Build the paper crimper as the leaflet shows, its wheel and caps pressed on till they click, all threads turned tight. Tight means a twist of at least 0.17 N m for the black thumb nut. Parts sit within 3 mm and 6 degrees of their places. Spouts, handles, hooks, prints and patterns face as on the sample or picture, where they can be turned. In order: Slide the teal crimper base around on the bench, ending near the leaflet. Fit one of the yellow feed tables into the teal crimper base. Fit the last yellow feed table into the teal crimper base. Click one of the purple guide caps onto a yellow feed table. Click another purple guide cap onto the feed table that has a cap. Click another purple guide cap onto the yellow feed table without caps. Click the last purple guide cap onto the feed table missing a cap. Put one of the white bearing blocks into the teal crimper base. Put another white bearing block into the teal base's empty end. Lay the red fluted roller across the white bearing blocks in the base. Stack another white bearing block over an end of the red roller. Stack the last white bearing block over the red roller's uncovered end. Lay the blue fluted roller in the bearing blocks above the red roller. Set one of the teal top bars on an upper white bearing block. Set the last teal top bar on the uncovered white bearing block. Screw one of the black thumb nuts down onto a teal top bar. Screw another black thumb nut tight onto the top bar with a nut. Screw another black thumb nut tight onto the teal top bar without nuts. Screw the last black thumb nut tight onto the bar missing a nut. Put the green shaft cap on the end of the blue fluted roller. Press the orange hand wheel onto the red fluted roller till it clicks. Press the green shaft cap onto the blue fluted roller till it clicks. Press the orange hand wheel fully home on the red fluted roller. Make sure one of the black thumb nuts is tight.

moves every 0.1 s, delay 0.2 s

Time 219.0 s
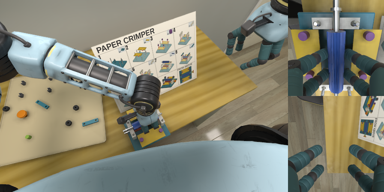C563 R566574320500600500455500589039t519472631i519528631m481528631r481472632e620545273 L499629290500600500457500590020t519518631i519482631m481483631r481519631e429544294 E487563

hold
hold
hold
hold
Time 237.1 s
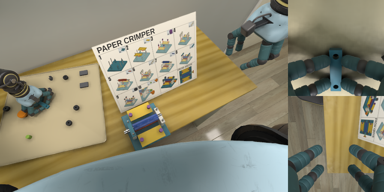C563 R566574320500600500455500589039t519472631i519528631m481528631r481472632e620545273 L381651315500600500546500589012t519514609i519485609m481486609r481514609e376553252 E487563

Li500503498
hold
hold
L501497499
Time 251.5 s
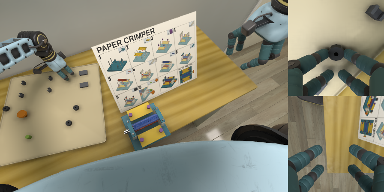C563 R566574320500600500455500589039t519472631i519528631m481528631r481472632e620545273 L402645355506600506429500571019t519518631i519482631m481489629r481511629e399561280 E487563

L511471490t500493498i500511496m500500501r500500501
L525466478t500496499i500507498m500496502r500504502
L540468467
L549474459500499500500t500495499i500508498m500498501r500502501
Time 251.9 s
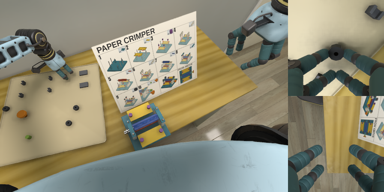C563 R566574320500600500455500589039t519472631i519528631m481528631r481472632e621545273 L403641354506600506429500571018t519517630i519483631m481493627r481507627e397558279 E487563

L554480455t500494499i500510497m500501500r500499500
Re499499502 L556483454t500493498i500511496m500503499r500497499e488480488
L557484454499499499500t500492497i500512495m500504498r500496498
L557485453t500491497i500514495m500504498r500496498
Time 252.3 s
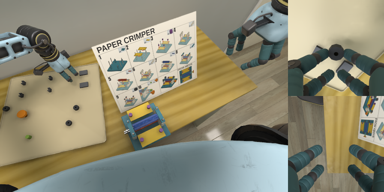C563 R566574320500600500455500589039t519472631i519528631m481528631r481472632e621545273 L416633344505600507429499570019t519518631i519482631m481490629r481510629e389550273 E487563

L557485453
L557485453499499499500
L557485453
L557485454
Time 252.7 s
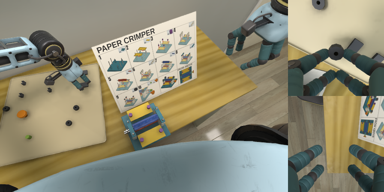C563 R566574320500600500455500589039t519472631i519528631m481528631r481472632e620545273 L433628330505600507428499570018t519517631i519483631m481493627r481507627e387545270 E487563

L556485454e513490513
L556485453499499500500e519489518
L556485453
L557486453
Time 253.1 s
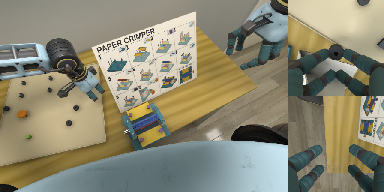C563 R566574320500600500455500589039t519472631i519528631m481528631r481472632e620545273 L449624318505600507428499569018t519517631i519483631m481493627r481507627e389542272 E487563

L557485453500499499500
L556485454
L556486454
L556488454499499499500e549494527
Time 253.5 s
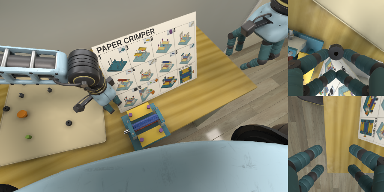C563 R566574320500600500455500589039t519472631i519528631m481528631r481472632e620545273 L468619303505600506427499568018t519517631i519483631m481493627r481507627e396539279 E487563

L551496457
L541506465
L528512475
L516511485
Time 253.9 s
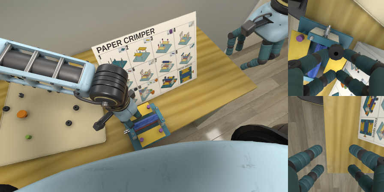C563 R566574320500600500455500589039t519472631i519528631m481528631r481472632e620545273 L486615290505600507426499567018t519517631i519483631m481493627r481507627e410537287 E487563

L507507492t500493498i500511496m500501500r500500501
Lt500496499i500507498m500496502r500504502
Lt500497499i500506498m500495502r500505502
hold
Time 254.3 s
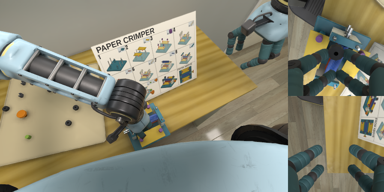C563 R566574320500600500455500589039t519472631i519528631m481528631r481472632e620545273 L492618284505600506426500567018t519517631i519483631m481493627r481507627e418539291 E487563

hold
hold
L496502496
L494504493
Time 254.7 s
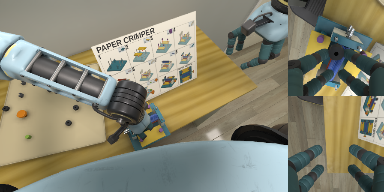C563 R566574320500600500455500589039t519472631i519528631m481528631r481472632e620545273 L493619283506600506426500567019t519518631i519482631m481489629r481512629e418539291 E487563

L494507493
L496509495
L498510497
L499509498
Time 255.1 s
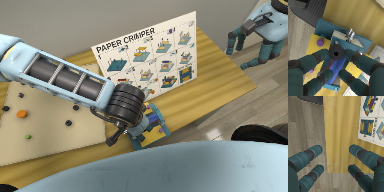C563 R566574320500600500455500589039t519472631i519528631m481528631r481472632e620545273 L492620282506600506426500567019t519518631i519482631m481488629r481512629e418540291 E487563

L499508499
L499507499
L499508499
L499509498
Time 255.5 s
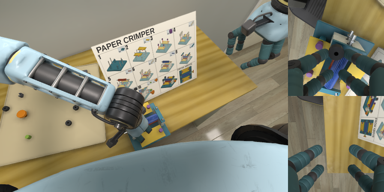C563 R566574320500600500455500589039t519472631i519528631m481528631r481472632e620545273 L492623282506600506426500567019t519518631i519482631m481488629r481512629e418541291 E487563

hold
hold
hold
Lr500499500
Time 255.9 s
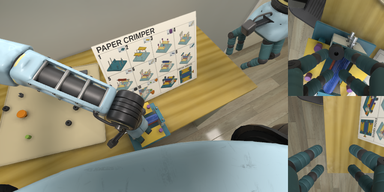C563 R566574320500600500455500589039t519472631i519528631m481528631r481472632e620545273 L492626282506600506426500567019t519518631i519483631m481488629r481512629e419543292 E487563

Lt500495498i500508497m500502499r500498499
Lt500494498i500509497m500503498r500497498
L500501499501504500500t500492498i500512496m500506498r500494498
L502500496501523500500
L504500492500546500500t500491497i500513495m500505498r500495498
L504500489500565500500t500490497i500515494m500505498r500495498e504490501
L502501487500575500500i500516494e506490500
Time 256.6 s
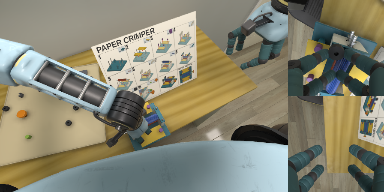C563 R566574320500600500455500589039t519472631i519528631m481528631r481472632e620545273 L492626281506600506434500575018t519518631i519483630m481493628r481507628e419543292 E487563

L500500486500578500500m500505498e505489500
L497500485500579500500r500496498e503491500
L494500486500580500500e502492500
L492500487499580499500e501492500
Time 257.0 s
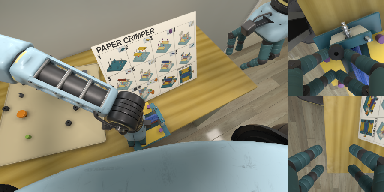C563 R566574320500600500455500589039t519472631i519528631m481528631r481472632e620545273 L493626278508600500505500600017t519517631i519483630m481494627r481506627e420540292 E487563

L489500489499580500500e500494500
L488500492500580500500e500494500
L486500494500580500500e502495499
L485500497500580500500e502494499
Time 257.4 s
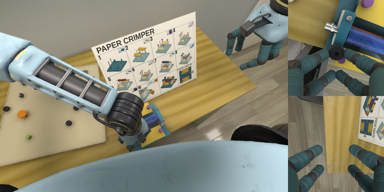C563 R566575320500600500455500589039t519472631i519528631m481528631r481472632e620545273 L491626274505600493578500562017t519517631i519484630m481494627r481506627e421538292 E487563

L485500500500580500500e502494499
L486500503500580500500e503494499
L487500506500580500500e503494499
L489500508500580501500e503493500
